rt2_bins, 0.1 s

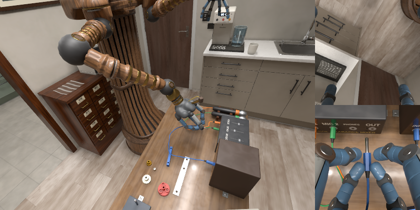R 776 -258 142, 60 16 -79, -35 -83 -44, 21, tips 0 -27 179, 27 0 179, 6 13 175, -13 -6 175. L 469 567 528, 0 0 -100, 0 -100 0, 195, tips 0 110 179, 110 0 179, 0 -110 179, -110 0 179. Base. Camera 985 -787 754, -53 56 -63, 77 62 -10

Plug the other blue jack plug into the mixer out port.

0 134 127 113 128 128 128 247 128 128 128 128 128 128 128 128 128 128 128 128 128 128 128 128 128 128 0 128 128 128 128 128 128 128 128 128 128 128 128 128 128 128
